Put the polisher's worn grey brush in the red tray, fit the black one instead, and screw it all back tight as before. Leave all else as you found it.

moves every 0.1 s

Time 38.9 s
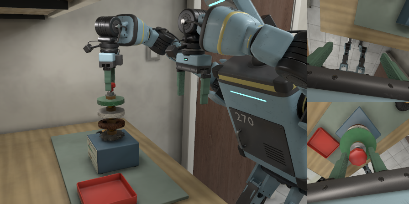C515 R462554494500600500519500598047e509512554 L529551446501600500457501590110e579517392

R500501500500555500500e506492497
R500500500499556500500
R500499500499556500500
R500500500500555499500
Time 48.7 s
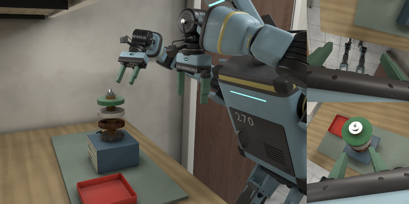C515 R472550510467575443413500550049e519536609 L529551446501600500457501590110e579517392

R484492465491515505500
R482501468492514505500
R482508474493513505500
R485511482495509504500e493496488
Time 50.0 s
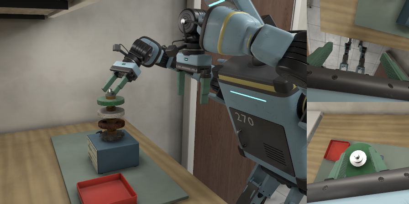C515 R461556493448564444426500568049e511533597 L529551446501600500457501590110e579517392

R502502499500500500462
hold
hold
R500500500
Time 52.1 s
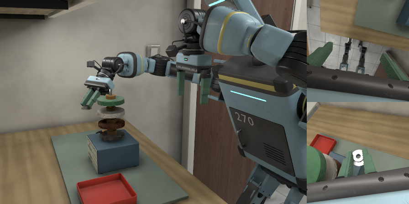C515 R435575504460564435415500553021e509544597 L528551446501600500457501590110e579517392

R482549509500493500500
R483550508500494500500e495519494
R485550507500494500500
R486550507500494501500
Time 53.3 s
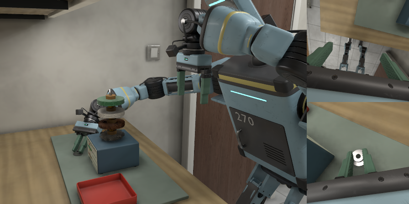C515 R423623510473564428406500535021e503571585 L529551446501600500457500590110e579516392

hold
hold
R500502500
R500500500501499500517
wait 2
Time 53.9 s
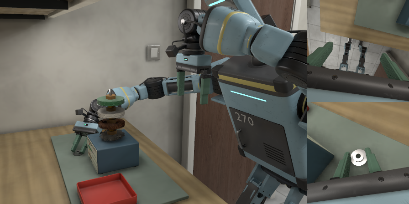C515 R423623510474564428406500534038e503571585 L528552446501600500457501590110e579517392

hold
R500498500
R501490501500501500500
R502479502500502500503
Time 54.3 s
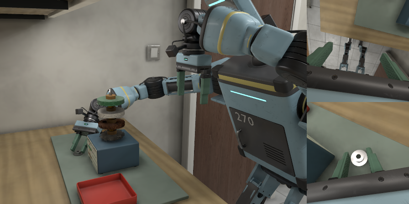C515 R423621510473564428406500535038e503570586 L528551446501600500457501590110e579517392

R506465505500504500500
R512457508500505500504e509472525
R517454510500506500500
R521454511500506500503
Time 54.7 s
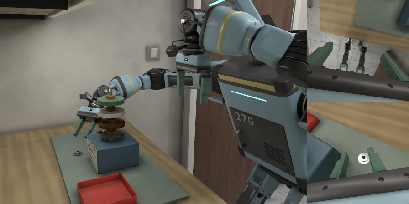C515 R428604513468564430409500541045e507559596 L529551446501600500457500590110e579516392

R525456511500506499500
R527457511500506499500
R528457509500506500500
R529458506500506500500
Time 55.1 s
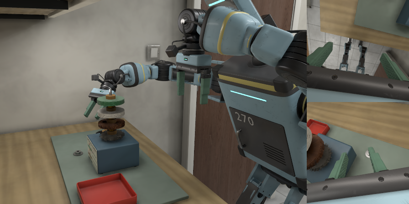C515 R439585517462564434413499550048e515552607 L529551446501600500457500590110e579517392

R530459502500506499500
R531459499499506499503
R532460494499506500500
R532463488500506500500
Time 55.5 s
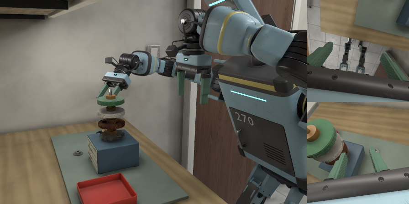C515 R453568517456564437418500557051e521548613 L529551446501600500457501590110e579517392

R530466479500506499500e497484494
R526470470500506499500e490479485
R519480462500506500500e484479477
R510491459500505500500e480482470
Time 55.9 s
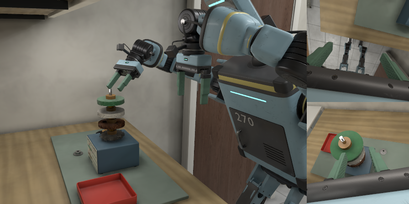C515 R463556508451564441423500564051e517540607 L529552446501600500457501590110e579517392

R500502466500504500500e483488474
R493510476
R491512485
R491511490
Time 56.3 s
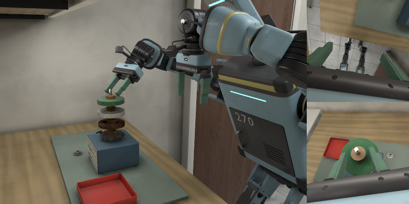C515 R462558494448564444426500568051e511537598 L528552446501600500457501590110e579517392

R494507494
hold
hold
hold
R500499500500500500473
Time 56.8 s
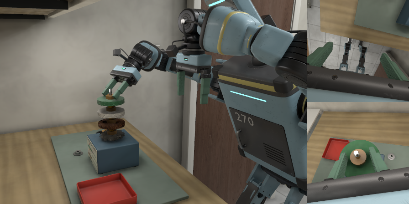C515 R461560492448564444426500567051e510538596 L529551446501600500457501590110e579517392

hold
hold
hold
hold
hold
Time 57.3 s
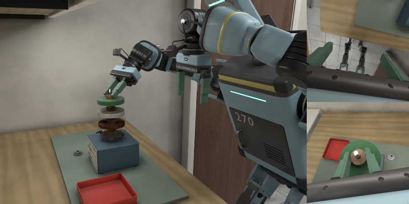C515 R461560492448564444426500567033e510538596 L529551446501600500457501590110e579517392

R501494500
R501483500
R500472500
R500466500
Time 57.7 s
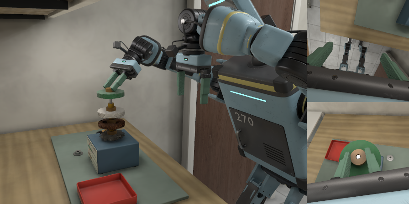C515 R461551492448564444426500567033e510535595 L529551446501600500457501590110e579517392

R497466504
R492473510e504490501
R483485519e505497507
R475499528e505507512
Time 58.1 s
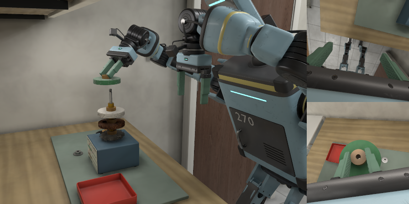C515 R457542497448564444426500567033e511532596 L529551446501600500457500590110e579517392

R470514533e505514515
R469525533
R471531530
R473536528500501500500
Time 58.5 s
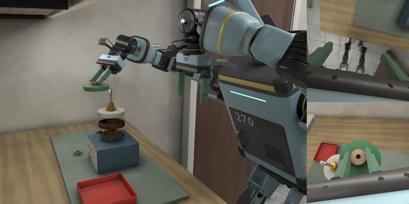C515 R444551510448564443426500567033e513539602 L528551446501600500457500590110e579517392

R475540527
R476541525
R478542523
R479543522e502512506
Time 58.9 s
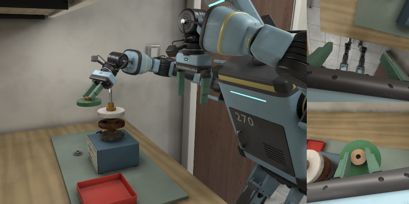C515 R433571522448564444426500568033e515547606 L528551446501600500457500590110e579517392

R480544521e502511504
R481545520
R482547518
R483547517
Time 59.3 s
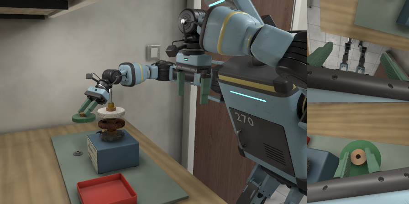C515 R425591530448564444427500568033e515553607 L528551446501600500457501590110e579517392

R485547516
R486549515
R489547512
R492542508
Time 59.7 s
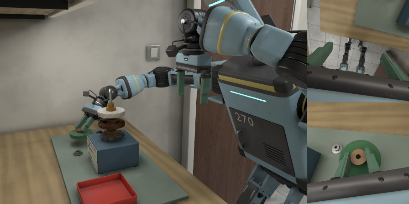C515 R419611536448564444427500568033e513560605 L528551446501600500457501590110e579517392

R496533504
R499523502e496506495
R500512501
R500503500
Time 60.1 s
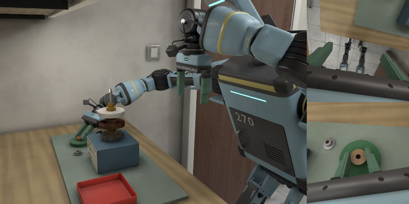C515 R418619537448564443427500568033e512563603 L529551446501600500457500590110e579517392

R500503500
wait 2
R500501500
R500500500500499499518
hold
R500500500500500500500
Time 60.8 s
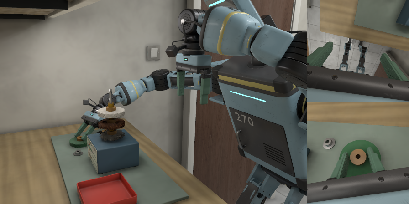C515 R418619537449564443426501568050e512563603 L528552446501600500457501590110e579517392

hold
R500498500
R501488499
R503477499500500500496
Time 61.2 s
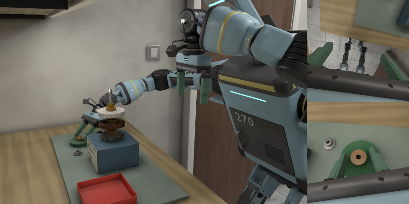C515 R418617537448564443426500568050e512563603 L528551446501600500457501590110e579517392

R510464497
R519456493500500500492
R526454489
R531457487500500500497
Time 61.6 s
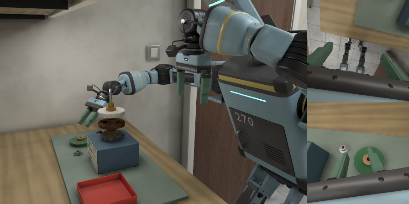C515 R426600534448564443426500568042e517556609 L529551446501600500457501590110e579517392

R534459484
R535461482
R536463479
R536465477e503489504
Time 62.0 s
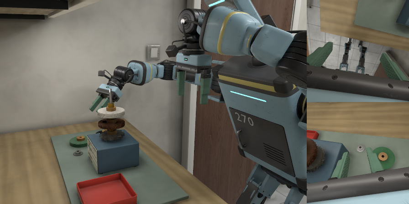C515 R441583526448564444426500568039e521552614 L529551446501600500457501590110e579517392

R536467475
R536468472
R535471468
R532473464
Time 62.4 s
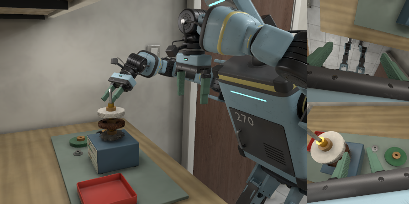C515 R457569515448564444426500568039e520548613 L529551446501600500457501590110e579517392

R526480459e483483478
R519487457e481481473
R506498465e483488475
R496508475
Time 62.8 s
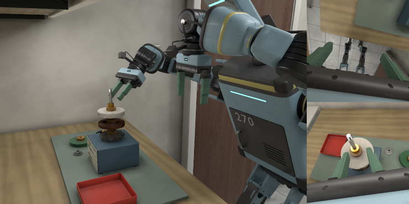C515 R465563498448564444426500568039e513541602 L529552446501600500457501590110e579517392

R490512483
R490512488
R494507494
R499502498
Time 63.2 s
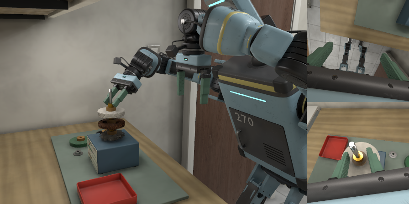C515 R461568493448564444426500568039e509542597 L528551446501600500457501590110e579517392

hold
hold
R500500500500500500470
hold
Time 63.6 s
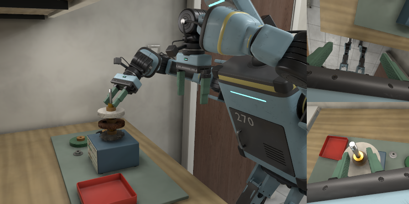C515 R461568492448564444426500568033e509542597 L529551446501600500457501590110e579517392

hold
R500500500
R500499500
R500493500
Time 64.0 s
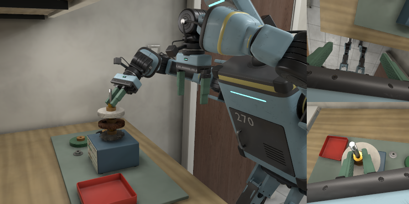C515 R461568492448564444426500568019e509542597 L529551446501600500457501590110e579517392

R500485500
R500474500
R500467500
R500466500
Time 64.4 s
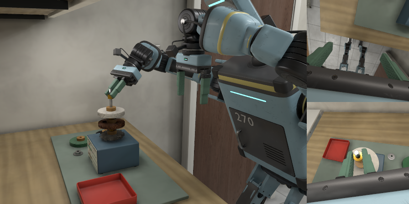C515 R461559492448564443426500568019e509539596 L528551446501600500457501590110e579517392

R501470501
R506477506500497500500e505491504
R513485512500494500500
R522503520500490500500
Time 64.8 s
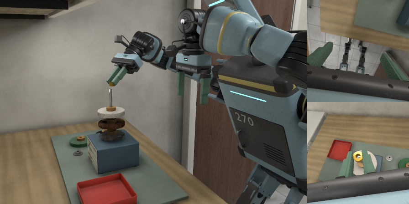C515 R463548494450564442424500565019e511535598 L528551446501600500457500590110e579517392

R528521524500488500500
R527537523500486499500
R524546520500485499500
R520551516500485500500
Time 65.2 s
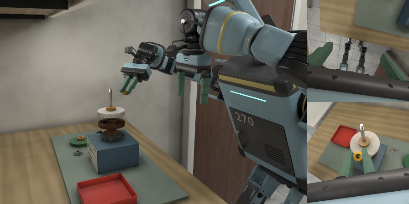C515 R475561505463564433412500548019e520546612 L529551446501600500457500590110e579517392

R518553514500486500500
R516554512500486500500
R514555510500485500500
R512556509500485500500
